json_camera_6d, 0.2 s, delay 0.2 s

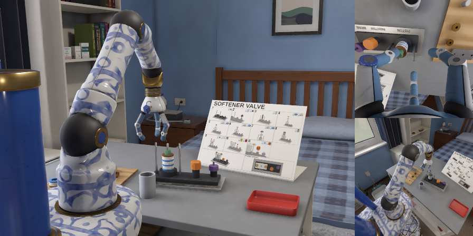R -85 65 1413, 2 98 19, -75 -11 65, 69, tips 0 -43 146, 37 21 146, -37 21 146. Base. Camera 510, -2 -98 -19
{"arm": {"position": [-0.085, 0.065, 1.413], "rotation": [-0.658, 0.152, -0.737, -0.753, -0.108, 0.649], "gripper": 0.069, "thumb": [0.000, -0.043, 0.146], "index": [0.037, 0.021, 0.146], "middle": [-0.037, 0.021, 0.146]}, "base": [0.000, 0.000, 0.000]}

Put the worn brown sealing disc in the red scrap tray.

{"arm": {"position": [-0.038, 0.070, 1.419], "rotation": [-0.699, 0.150, -0.699, -0.714, -0.112, 0.691], "gripper": 0.070, "thumb": [0.000, -0.043, 0.146], "index": [0.038, 0.022, 0.146], "middle": [-0.037, 0.021, 0.146]}, "base": [0.000, 0.000, 0.000]}
